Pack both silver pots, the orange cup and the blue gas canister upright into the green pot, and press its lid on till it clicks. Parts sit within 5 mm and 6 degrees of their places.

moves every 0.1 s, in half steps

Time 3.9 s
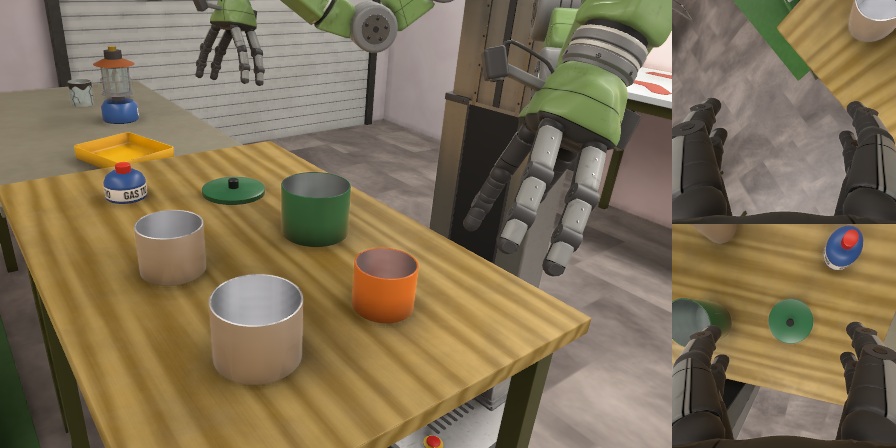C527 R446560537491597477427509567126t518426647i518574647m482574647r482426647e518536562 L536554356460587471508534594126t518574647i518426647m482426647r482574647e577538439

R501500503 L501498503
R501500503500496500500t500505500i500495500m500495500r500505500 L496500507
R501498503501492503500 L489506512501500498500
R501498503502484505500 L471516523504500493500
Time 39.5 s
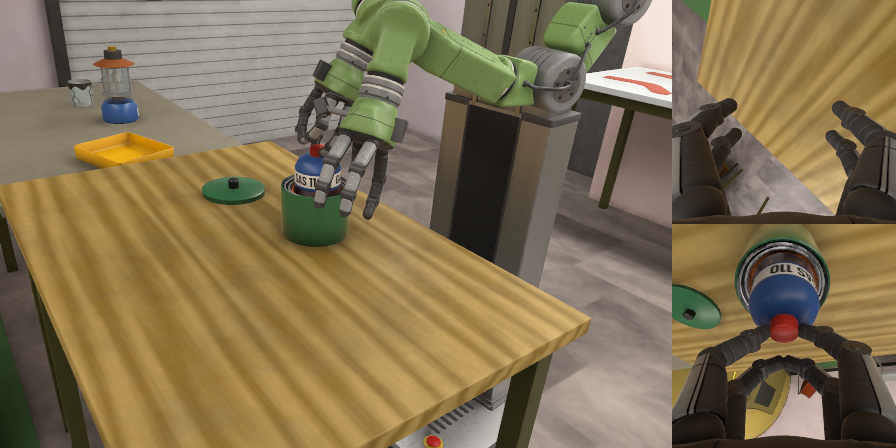C527 R490579490458589483538500408024t519481646i518521646m482505641r482494641e529544574 L504581430474590464533543584099t519558646i518443647m482443647r482558647e586545486

R502522501
R501528503
R499534502
R499544502
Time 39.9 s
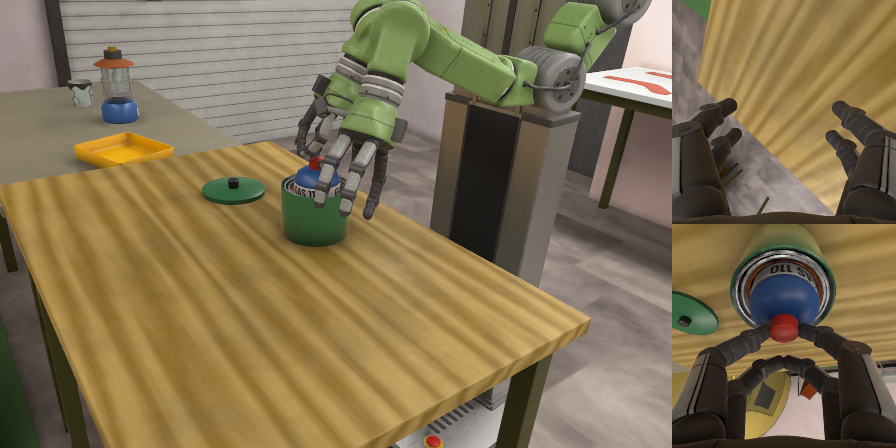C527 R489585490458589483539500408024t519481646i518521646m482505641r482494641e529545575 L504581430474590464533543584099t519558646i518443647m482443647r482558647e586545486

R499552502
R499552502
R499544502
R501532503
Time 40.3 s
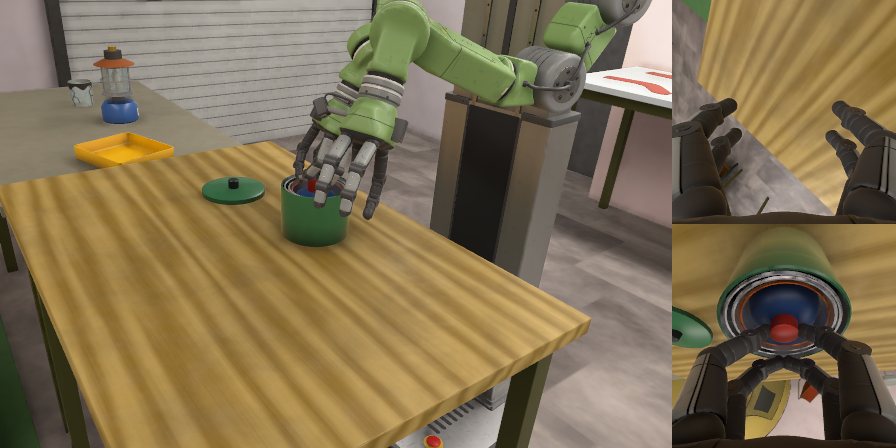C527 R489596490458589483538500408024t519481646i518521646m482505641r482494641e529548576 L504581430474590464533543584099t519558646i518443647m482443647r482558647e586545486

R502518501
R502506501
hold
hold
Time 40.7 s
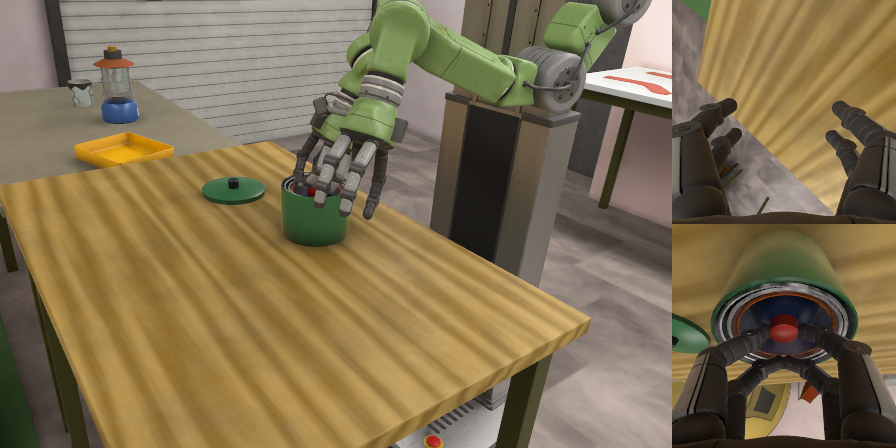C527 R489599490458589482539500408024t519481646i518521646m482505641r482494642e529549577 L504581430474590464533543584099t519558646i518443647m482443647r482558647e586545486

hold
hold
hold
R501500503t500519491i500473489r500512494
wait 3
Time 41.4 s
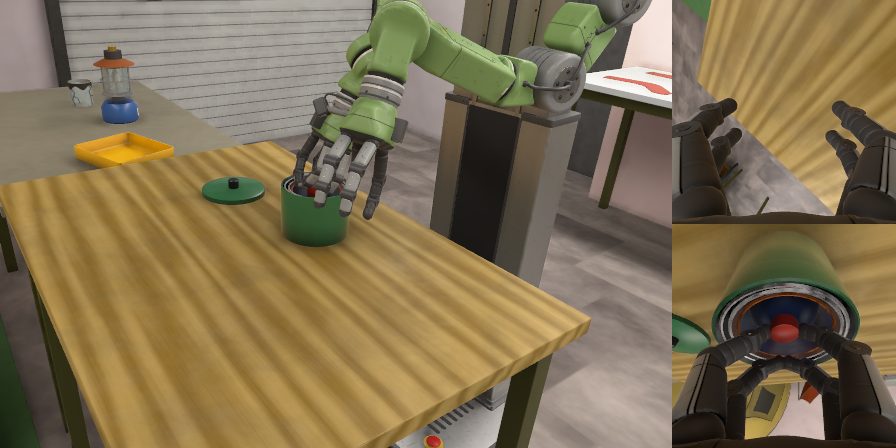C527 R489599490458589482539500408023t519481646i518521646m482505641r482494641e529549577 L504581430474590464533543584099t519558646i518443647m482443647r482558647e586545486

Rt500510496i500485495m500494497r500506497
Rt500500501i500499500m500499500r500501500
Rt500499500i500501500m500501500r500499500
Rt500499500i500501500m500502500r500499500
Rt500499500i500502500m500502500r500498500
Rt500498500i500502500m500502500r500498500
Rt500497499i500503499m500503500r500497500
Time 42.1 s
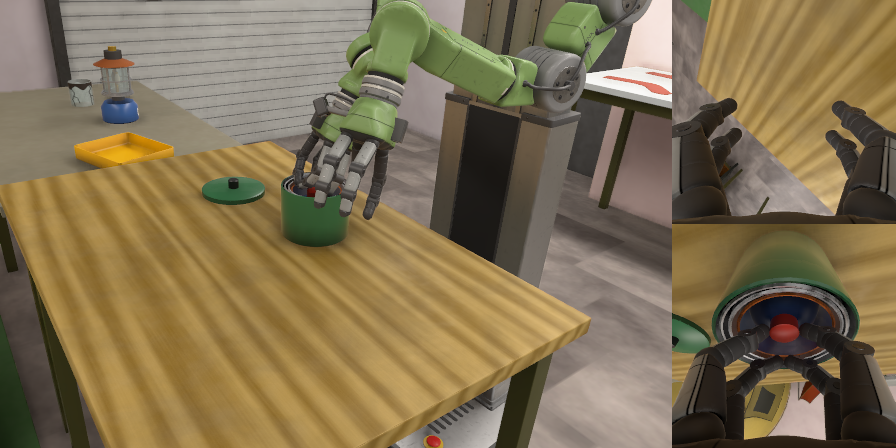C527 R489599490458589482539500408029t519478647i518524647m482507642r482491642e529549577 L504581430474590464533543584099t519558646i518443647m482443647r482558647e586545486

Ri500501499m500503500r500497500
Rt500499500i500499500m500511503r500491503
Rm500512504r500489504
Ri500499501m500511504r500490504
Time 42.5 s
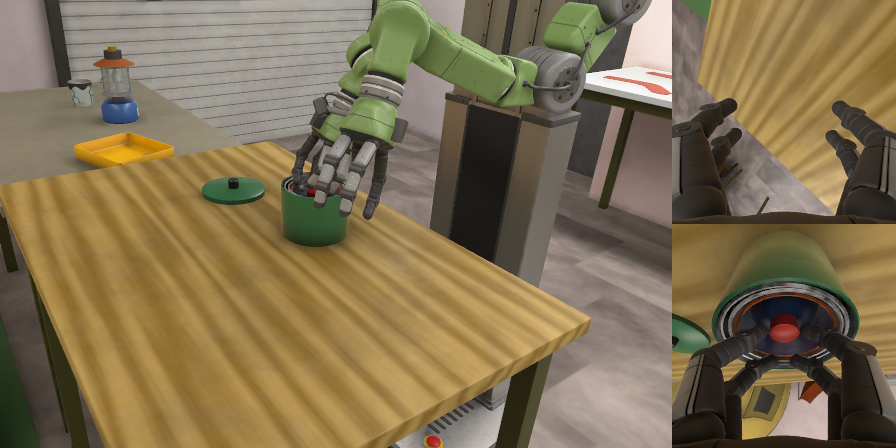C527 R489599490458589482539500408032t519476646i518524646m482516644r482483644e529549577 L504581430474590464533543584099t519558646i518443647m482443647r482558647e586545486

Rm500507502r500493502
Rm500504501
hold
hold
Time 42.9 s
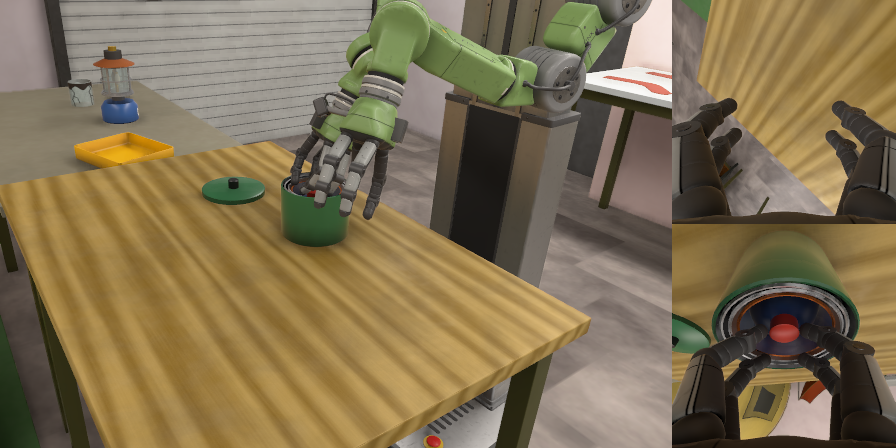C527 R489599490458589482539500408032t519476646i518524647m482523646r482477646e529549577 L504581430474590464533543584099t519558646i518443647m482443647r482558647e586545486

R500486500500502500500m500501500r500499500
R500476500
R502482501
R502492501e499512497 Le500498500
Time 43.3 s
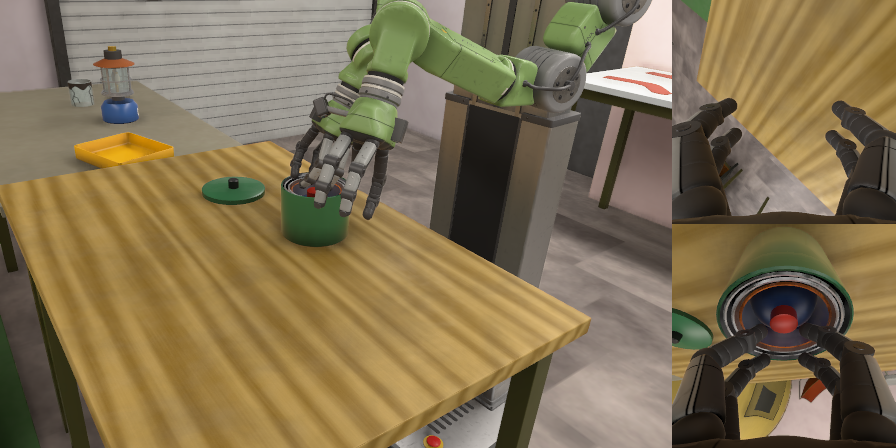C527 R489596490458589483538500407032t519476646i518524647m482524646r482476646e529548576 L504581430474590464533543584099t519558646i518443647m482443647r482558647e586545486

hold
hold
R494482506502504501500t500497500i500502500m500503500r500497500
R483454514501506503500
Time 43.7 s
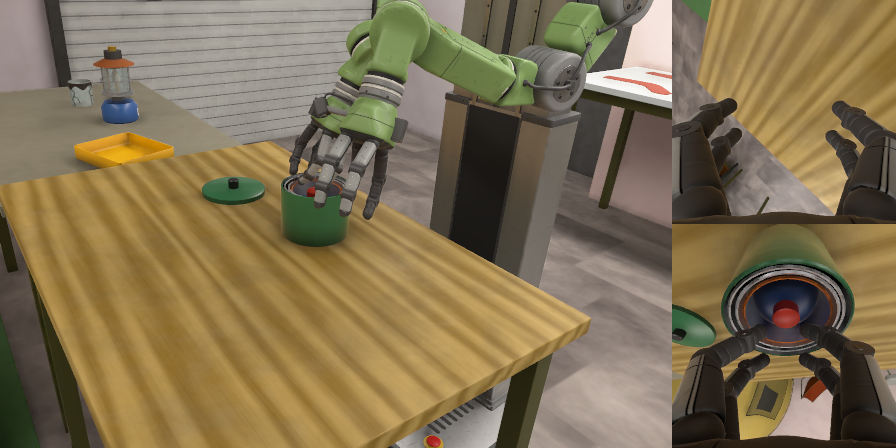C527 R488594491458589484537500407033t519475646i518524647m482524646r482475646e529549576 L504581430474590464533543584099t519558646i518443647m482443647r482558647e587545486

R464452528499510502500i500502500r500498500
R436478549499512502500
R421502564501512503500
R421514573501512503500
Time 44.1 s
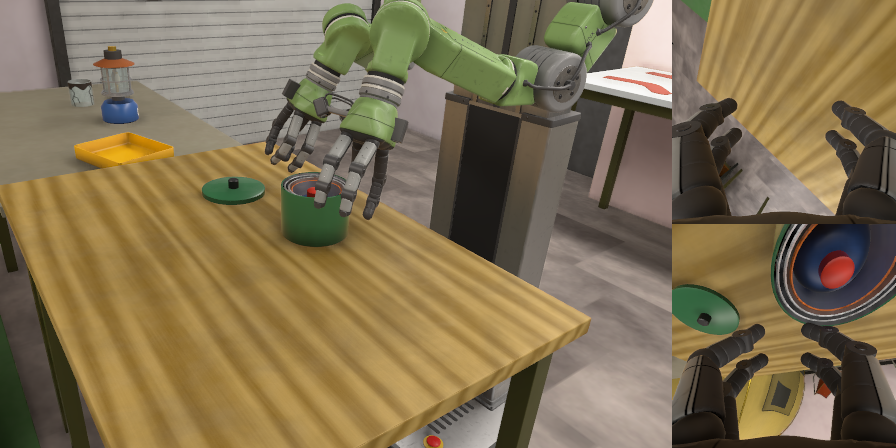C527 R473589502456589487528500404037t519473646i518526647m482527646r482473647e533548578 L504581430474590464533543584099t519558646i518443647m482443647r482558647e587545486

R426522576501512503500
R431528579500512504500
R437534581500512504500
R443538583500512504500
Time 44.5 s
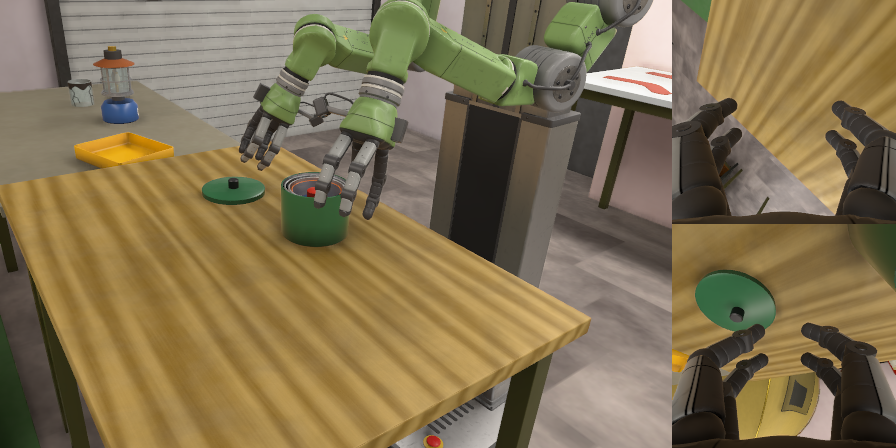C527 R458596520453588491520500402037t519473646i518526647m482527646r482473647e541549579 L504581430474590464533543584099t519558646i518443647m482443647r482558647e587545486

R448540581500512504500
R456540576500510504500
R502500501500500500500
hold
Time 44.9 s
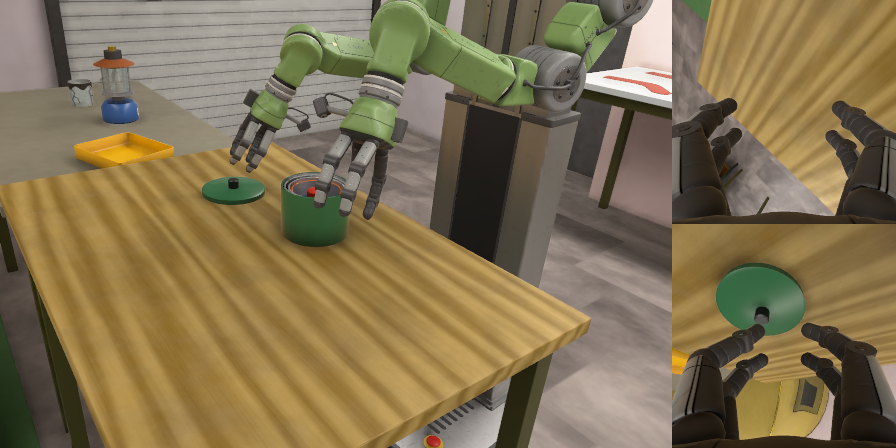C527 R454599527452587492517500401037t519473646i518526647m482527646r482473647e546549577 L504581430474590464533543584099t519558646i518443647m482443647r482558647e587545486

hold
R501500498
hold
hold
R499500502500502500500
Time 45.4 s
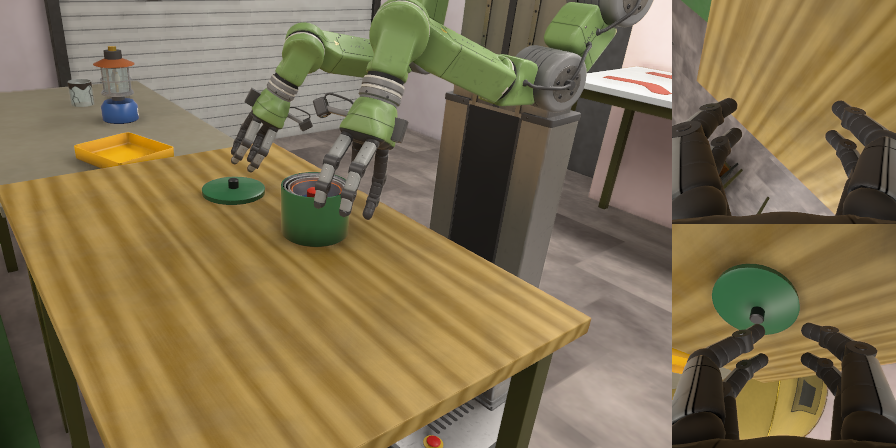C527 R454599526452588492517500401037t519473646i518526647m482527646r482473647e545549577 L504581430474590464533543584099t519558646i518443647m482443647r482558647e587545486

R497504505500508500500
R492510510501516498500
R487516516499522497500
R483520518499526497500
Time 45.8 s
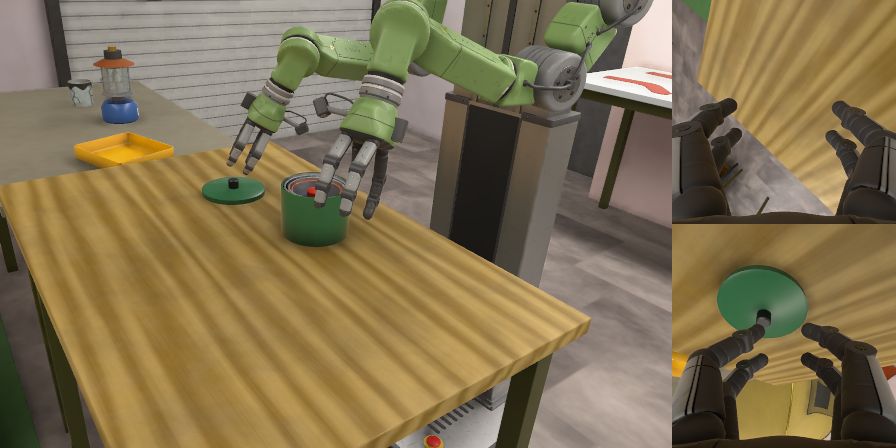C527 R451602529453588498503500400037t519473646i518526647m482527646r482473647e543550576 L504581430474590464533543584099t519558646i518443647m482443647r482558647e587545486

R483520518500528500500
R483520518502530501500
R483520518502530501500
R483518518500530500500
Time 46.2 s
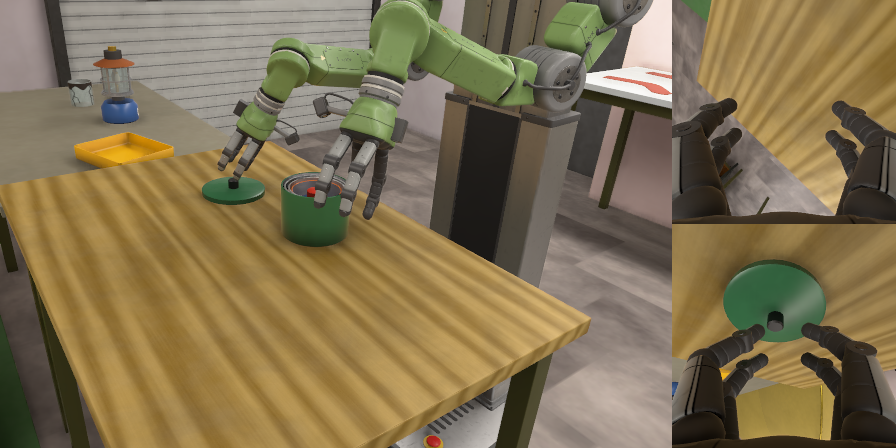C527 R447607533454588509481500402037t519473646i518526647m482527646r482473647e539552573 L504581430474590464533543584099t519558646i518443647m482443647r482558647e587545486

R485520519501530503500
R484522516501528503500
R486524513501526503500i500499499
R491520509500522504500t500505500i500493499m500494500r500506500
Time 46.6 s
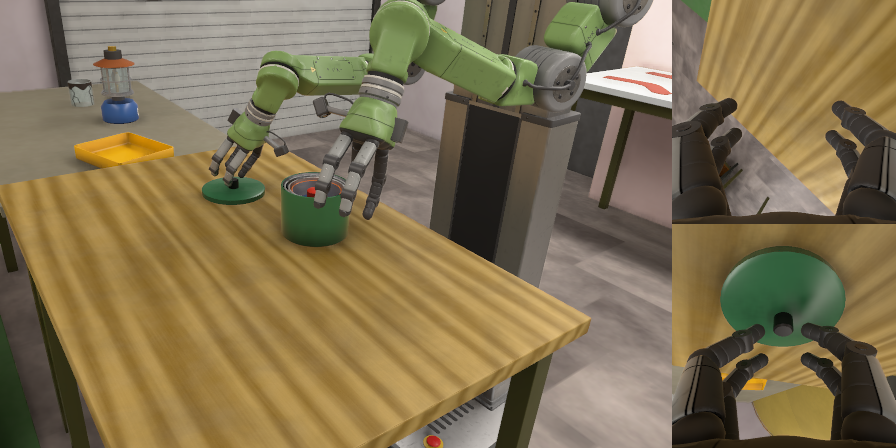C527 R444611536455587518463500407037t519473646i518526647m482527646r482473647e535554569 L504581430474590464533543584099t519558646i518443647m482443647r482558647e587545486

R495514504500516504500t500511500i500488500m500489500r500512500
R499510502501510503500t500511500i500489500m500489500r500512500
Rt500511500i500491500m500489500r500510500
Rt500504498i500493497m500493497r500507497
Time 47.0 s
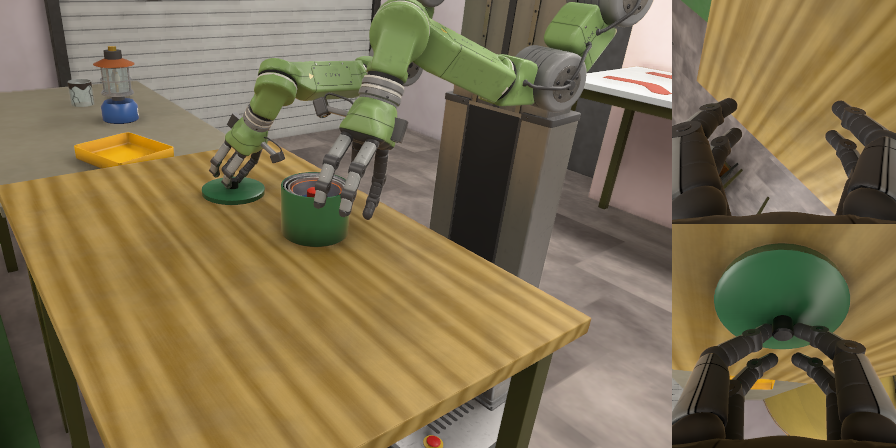C527 R443614537455586523455500411018t519483647i518517647m482514646r482486647e533555568 L504581430474590464533543584099t519558646i518443647m482443647r482558647e587545486

Rt500511495i500483492m500485493r500515493
R502500501t500517491i500473486m500479488r500522488
Rm500483491r500518490
Rt500520492i500473487m500485493r500516492
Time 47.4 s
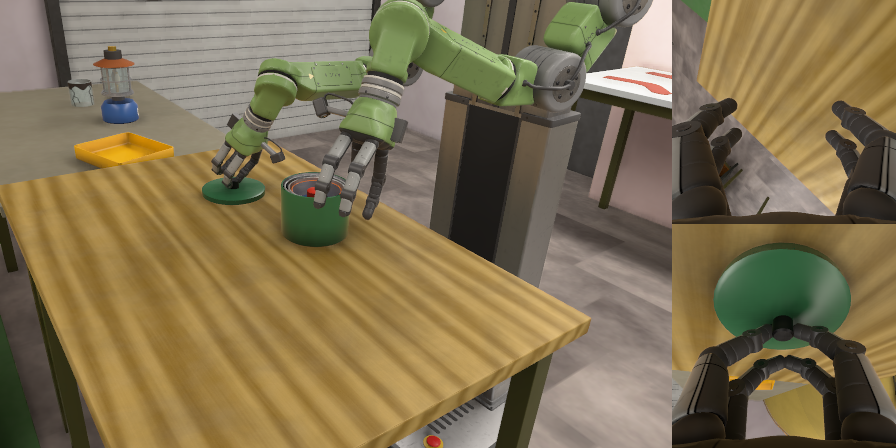C527 R443614537455586522455500411016t519483646i518516646m482506642r482495642e534555568 L504581430474590464533543584099t519558646i518443647m482443647r482558647e587545486

Rt500519492
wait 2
R502490501501498498500
R503478499499494497500
R508462493499488497500
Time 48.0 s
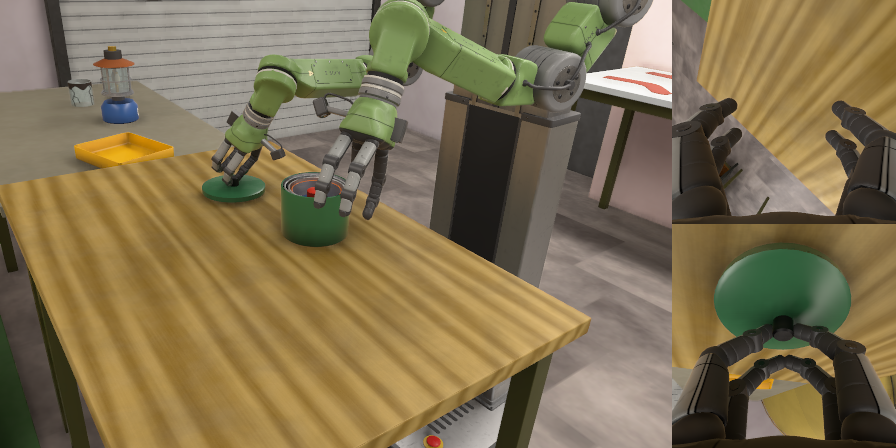C527 R443612537455587521457500410016t519483646i518516646m482506642r482495642e534554568 L504581430474590464533543584099t519558646i518443647m482443647r482558647e587545486

R517448486499482497500
R530438475499478497500
R538432464499474497500
R545432456499472497500
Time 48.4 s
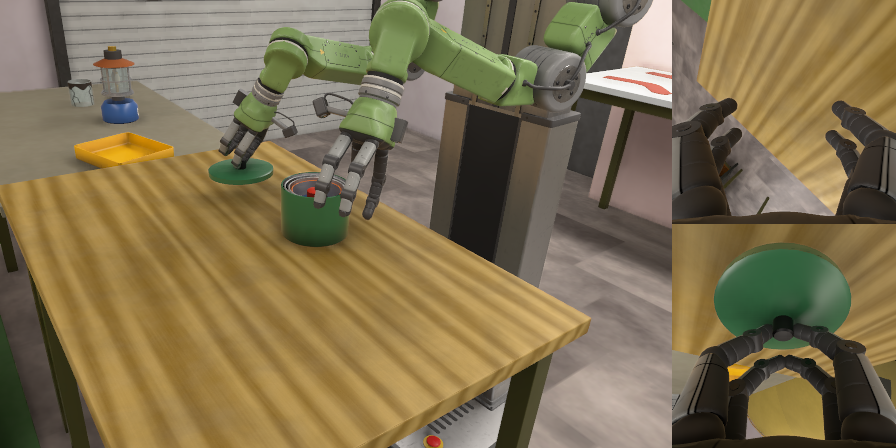C527 R449599531454588513472500404016t519483646i518516646m482506642r482495642e537552572 L504581430474590464533543584099t519558646i518443647m482443647r482558647e587545486

R549436454499470497500
R554448448499470497500
R558460441499470497500
R562474438498472499500
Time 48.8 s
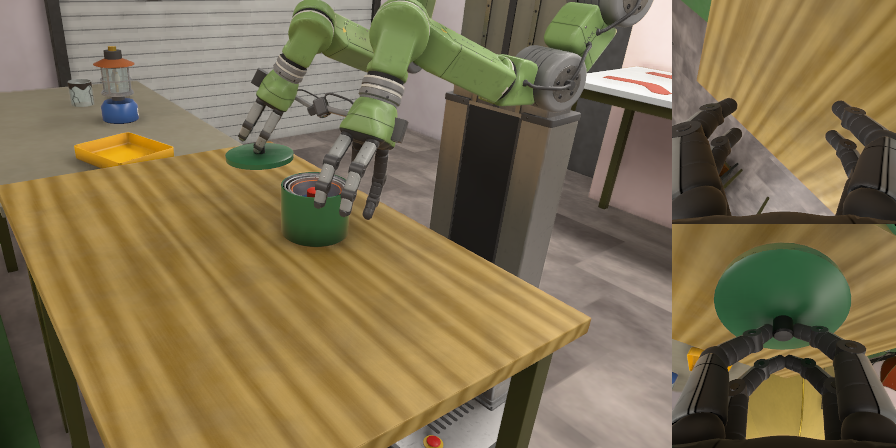C527 R460587519454589503495500400016t519483646i518516646m482506642r482495642e537549576 L504581430474590464533543584099t519558646i518443647m482443647r482558647e587545486

R564486437498472499500
R565494436499470502500
R566500434499470502500
R566502434497470501500e478498502
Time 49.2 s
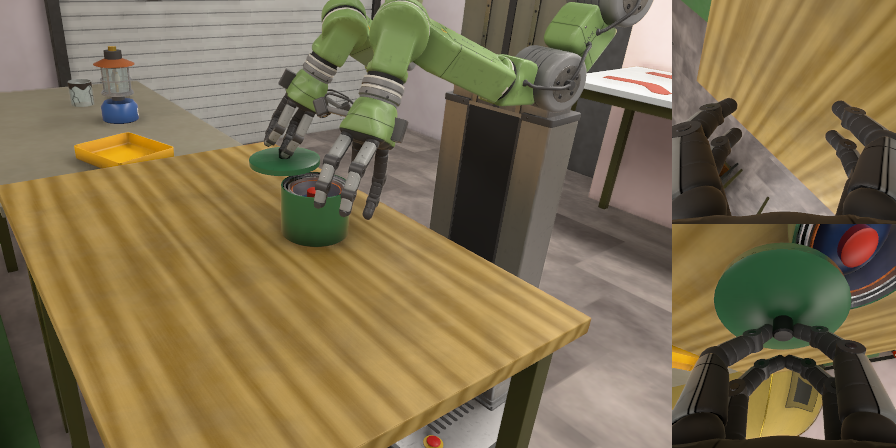C527 R474585505453588492517500401016t519483646i518516646m482506642r482495642e533549578 L504581430474590464533543584099t519558646i518443647m482443647r482558647e587545486

R565502436499472502500e480498496
R556502444498474503500e482502492
R546502454498480503500e487504490
R534500468499486502500
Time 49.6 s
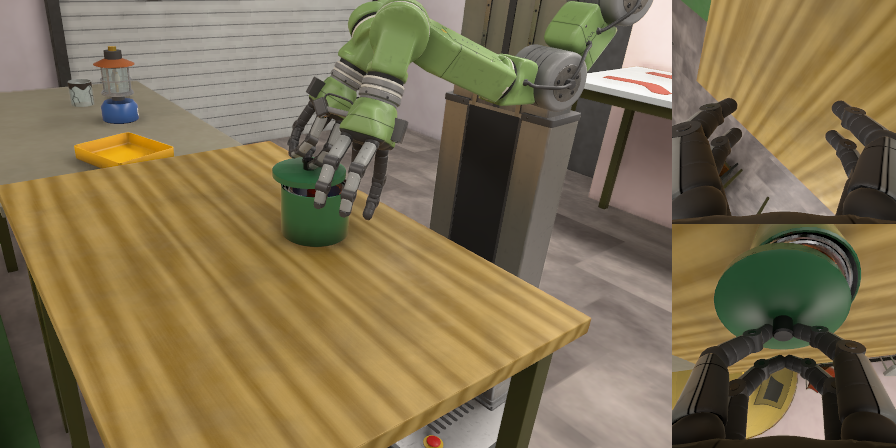C527 R486586492453587483535500406016t519483646i518516646m482506642r482495642e529549577 L504581430474590464533543584099t519558646i518443647m482443647r482558647e587545486

R520498481498490499500
R508500493
hold
hold
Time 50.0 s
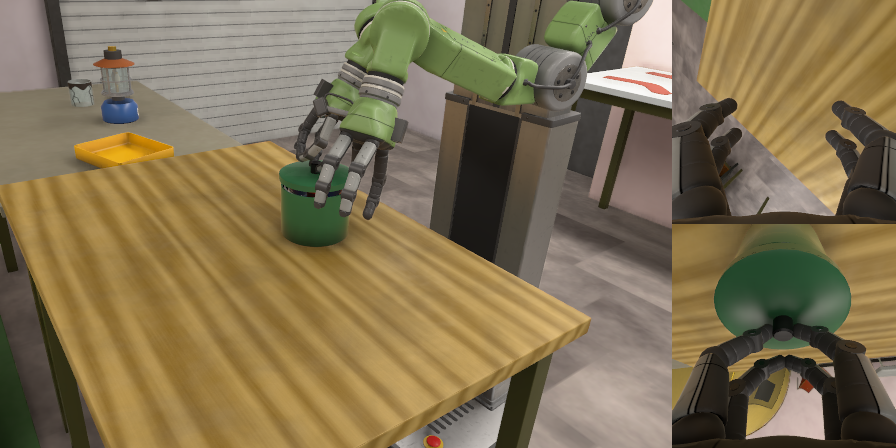C527 R489586489454587480539500408016t519483646i518516646m482506642r482495642e529549576 L504581430474590464533543584099t519558646i518443647m482443647r482558647e587545486

R502498501
R502500501
R502504501
R501510503
R501512503
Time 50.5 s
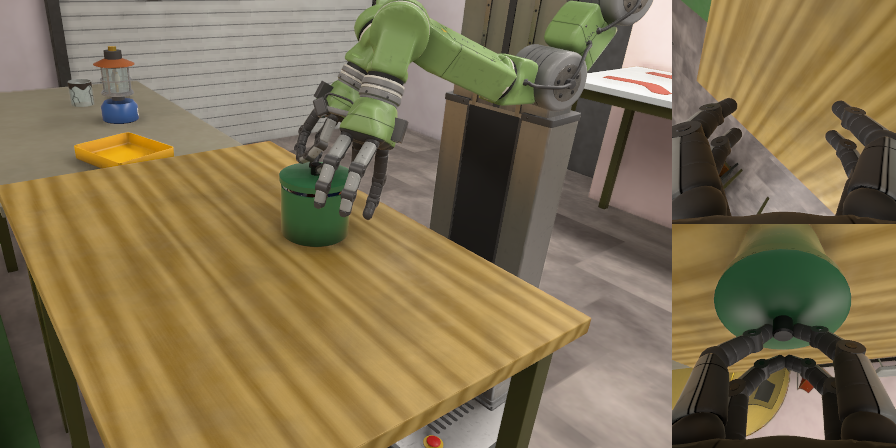C527 R489587490454587481539500408016t519483646i518516646m482506642r482495642e529549576 L504581430474590464533543584099t519558646i518443647m482443647r482558647e587545486

R501512503
R502512501
R502512501
R502510501
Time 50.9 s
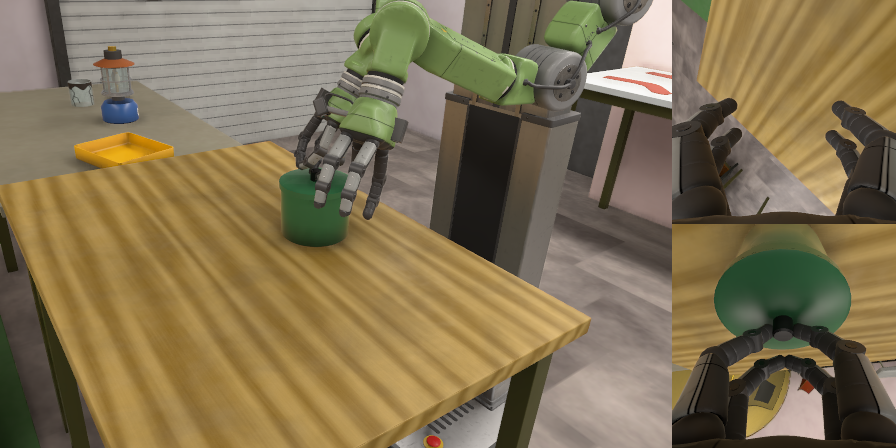C527 R489590490454587481539500408016t519483646i518516646m482506642r482495642e529550577 L504581430474590464533543584099t519558646i518443647m482443647r482558647e587545486

R502508501
hold
hold
R501506503
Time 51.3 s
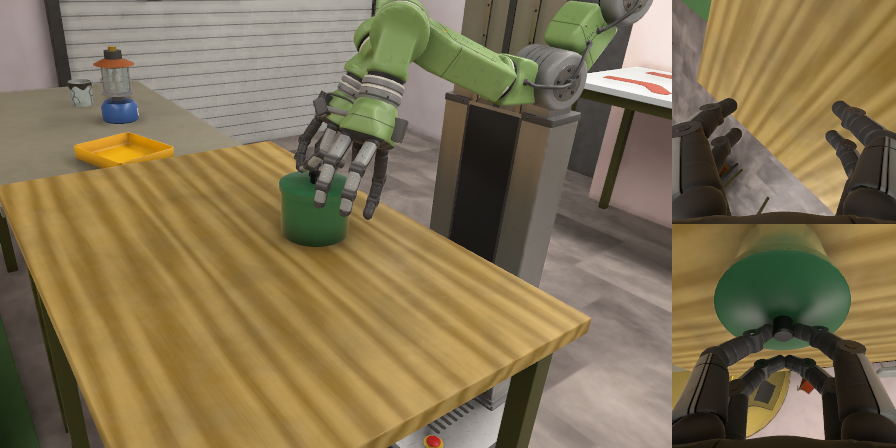C527 R489591490454587480539499408016t518483646i518516646m482506642r482495642e529550577 L504581430474590464533543584099t519558646i518443647m482443647r482558647e587545486

R501510503
R501512503
R501518503
R501520503
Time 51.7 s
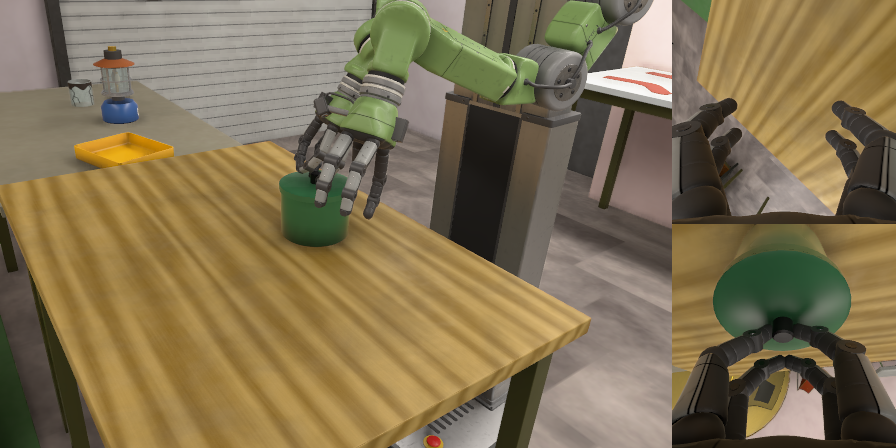C527 R489592490454587480539499408016t518483646i518515645m482506642r482495642e529550577 L504581430474590464533543584099t519558646i518443647m482443647r482558647e587544486

R501522503502500501500
hold
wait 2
R501516503
R501510503t500515494i500479491m500488494r500511494
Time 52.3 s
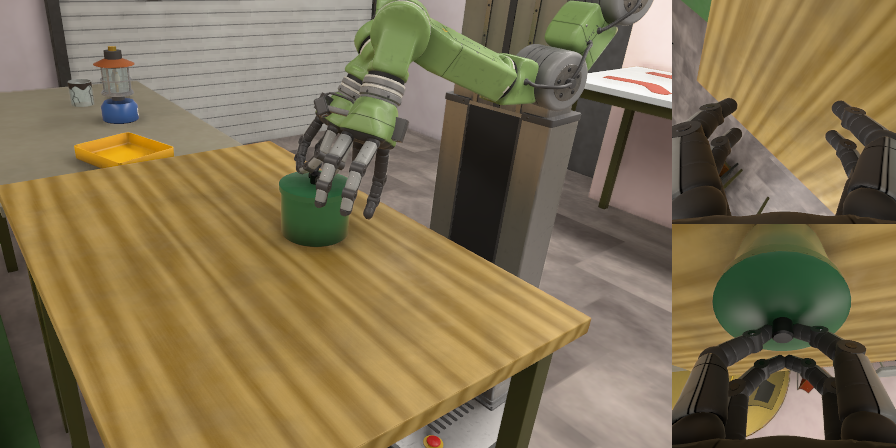C527 R489592490454586480539500408016t518483646i518515645m482506642r482495642e529550577 L504581430474590464533543584099t519558646i518443647m482443647r482558647e587545486

R499506502t500505498i500493498m500496498r500504498
R501502503t500499500i500500501m500501500r500499500
R501502503t500499500i500501500r500499500
R501500503
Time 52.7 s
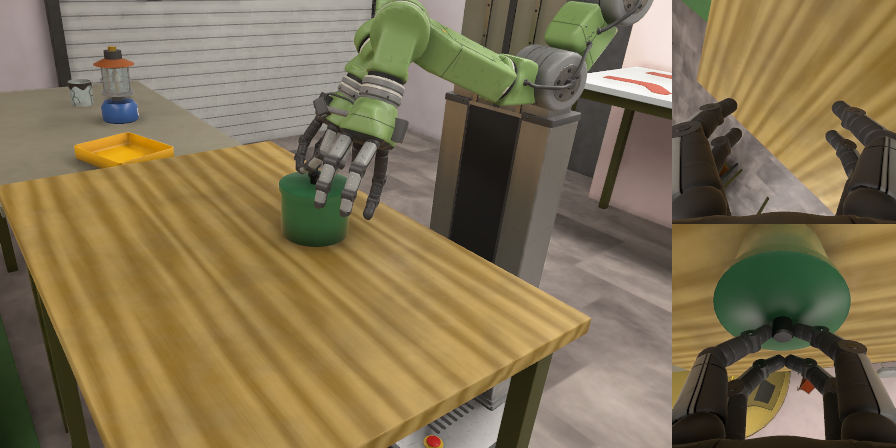C527 R489592490454587481539500408019t518481646i518517646m482508643r482493643e529550577 L504581430474590464533543584099t519558646i518443647m482443647r482558647e587545486

R501490503500502500500t500499500m500501500
R499478502501504498500t500496500i500503500m500504500r500497500
R494460503499504497500t500489500i500511500m500516502r500484502
R487446511500508496500t501485500i500518500m500522503r500476503
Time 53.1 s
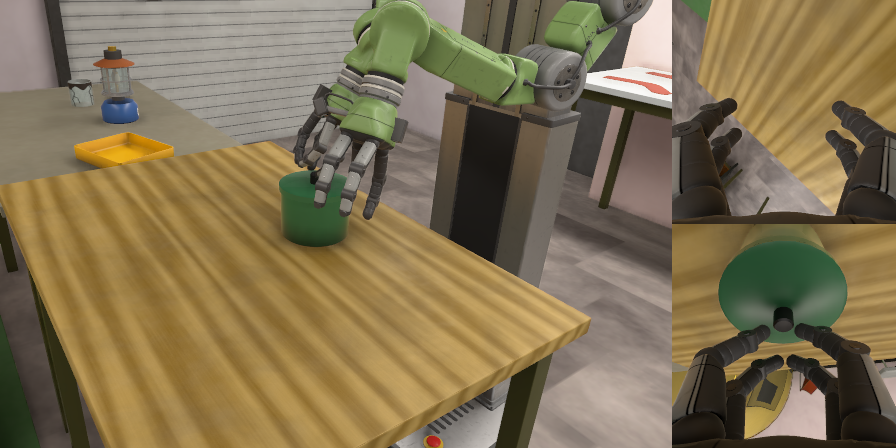C527 R489588490455587482537500407024t518479646i518519646m482510643r482492643e529549576 L504581430474590464533543584099t519558646i518443647m482443647r482558647e587545486

R467446527503510495500t501484500i500518500m500524503r500474503
R445454541504512493500t500491500i500511500m500517502r500482502
R441462545503512495500m500510501r500490501
R447466542502510497500
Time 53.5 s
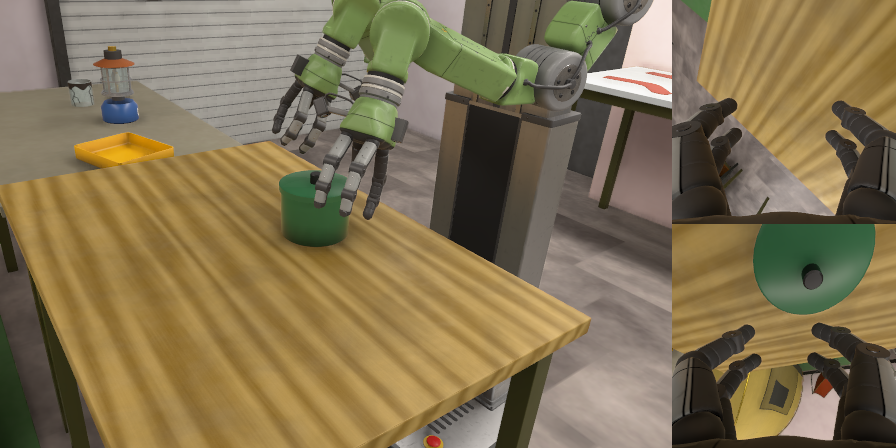C527 R478577498458590487529499404059t518462646i518537646m482536646r482464646e531547574 L504581430474590464533543584099t519558646i518443647m482443647r482558647e587545486

R461476529502506497500r500498500
R477486517501504498500
R491494509m500501500
R501498503502502501500
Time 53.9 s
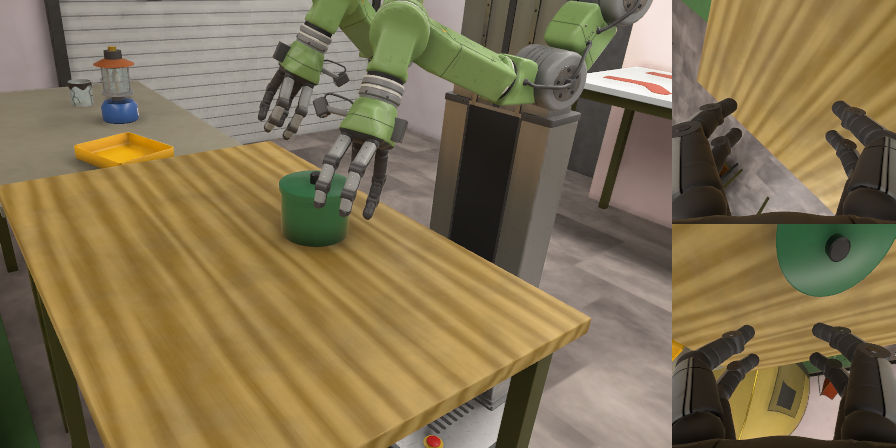C527 R472573502459591488526499403059t518462646i518537646m482537646r482463647e531546572 L504581430474590464533543584099t519558646i518443647m482443647r482558647e587545486

hold
hold
hold
hold
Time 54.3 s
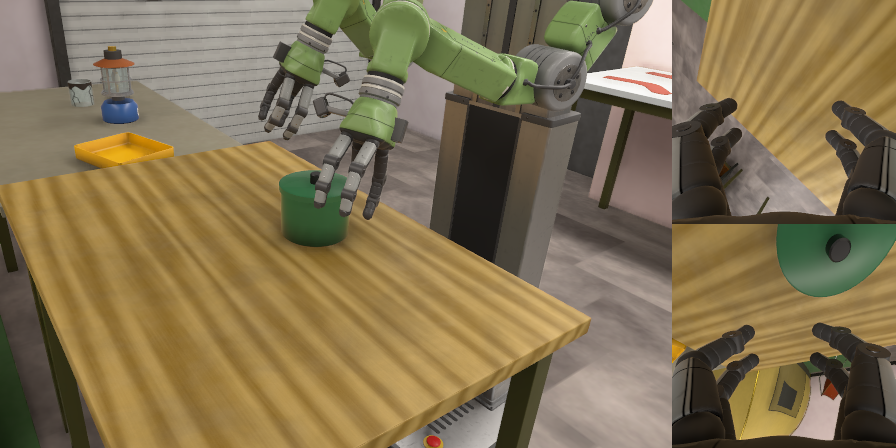C527 R473573502459591489525500403059t518462646i518537646m482538646r482462647e531545572 L504581430474590464533543584099t519558646i518443647m482443647r482558647e587545486

hold
hold
hold
hold
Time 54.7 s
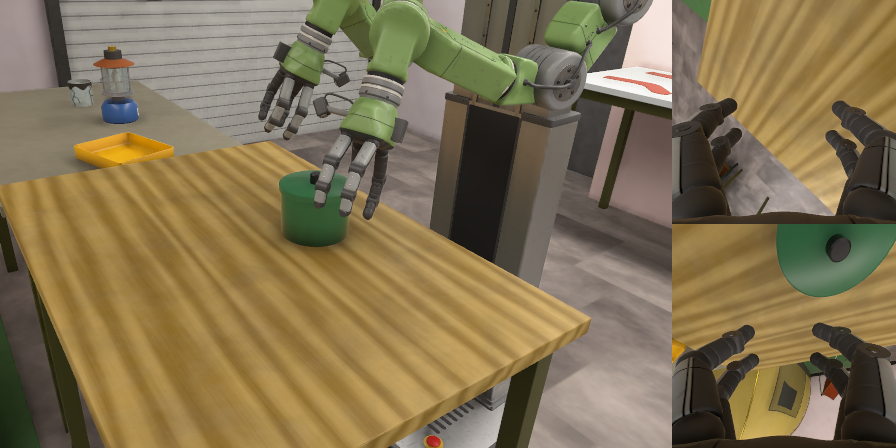C527 R473573502459591489525500403059t518462646i518537646m482538646r482462647e531546572 L504581430474590464533543584099t519558646i518443647m482443647r482558647e587545486

hold
hold
hold
hold
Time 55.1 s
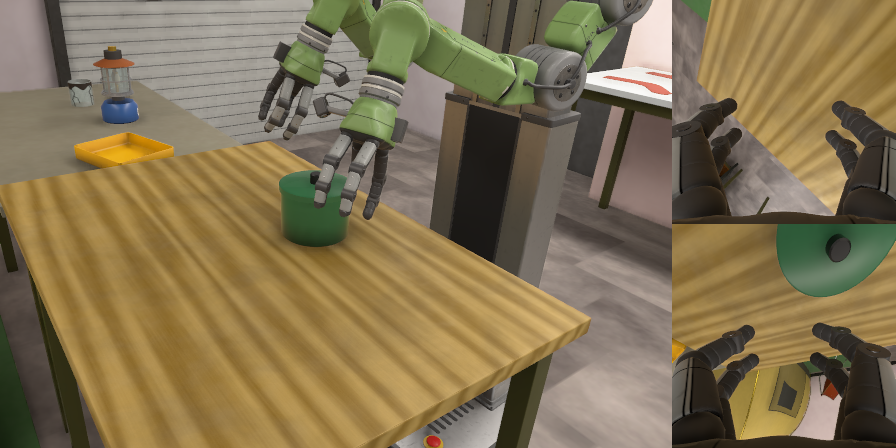C527 R473573502459591489525500403059t518462646i518537646m482538646r482462647e531546572 L504581430474590464533543584099t519558646i518443647m482443647r482558647e587545486

done
